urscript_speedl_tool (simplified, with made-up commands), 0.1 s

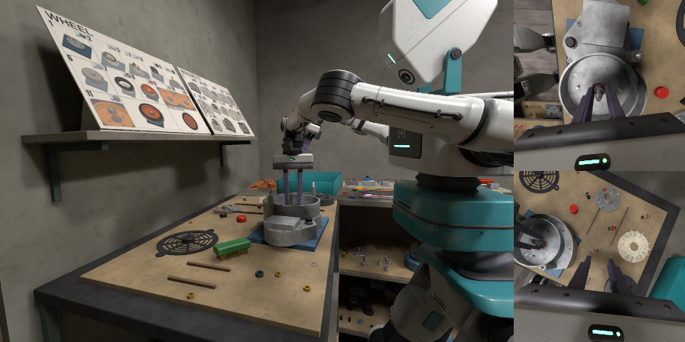R 169 89 1016, -37 93 2, 4 -1 100, 40. L 116 204 795, 0 100 0, -99 0 16, 27. Base. Camera 1153, 0 11 99, 100 3 0

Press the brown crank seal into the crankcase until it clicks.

right: speedl(in_tool([0.000, 0.000, 0.000, 0.00, 0.00, 0.00]), a=5)
right: rq_move(175)
left: speedl(in_tool([0.001, 0.000, 0.004, 0.00, 0.00, 0.00]), a=5)
left: rq_move(202)
set_base([0.000, 0.000, 0.00])
